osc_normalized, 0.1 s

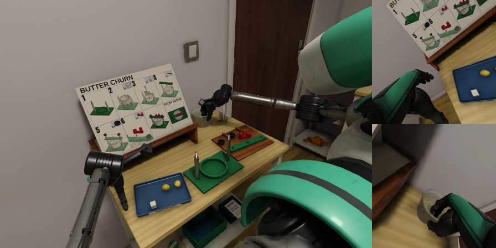R 728 -195 62, 15 -2 -99, 97 -19 15, 11, tips 15 34 124, 24 60 125, 6 60 125, -10 40 66, -21 39 59. L 491 357 125, 0 0 -100, -100 -1 0, 96, tips 15 12 123, 21 -106 124, 4 -106 125, -13 -107 122, -28 -104 102. Base. Camera 16 407 601, 71 -47 -52, -59 -80 -8

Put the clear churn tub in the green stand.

[0.000, 0.000, 0.000, 0.000, 0.000, 0.000, 0.90, 0.000, 0.000, 0.000, 0.000, -0.009, 0.000, 0.000, -0.008, 0.000, 0.000, 0.000, 0.000, 0.000, 0.000, 0.000, 0.000, 0.000, 0.000, 0.000, 0.000, 0.000, -1.00, 0.000, 0.000, 0.000, 0.000, 0.000, 0.000, 0.000, 0.000, 0.000, 0.000, 0.000, 0.000, 0.000, 0.000, 0.000, 0.000, 0.000, 0.000]
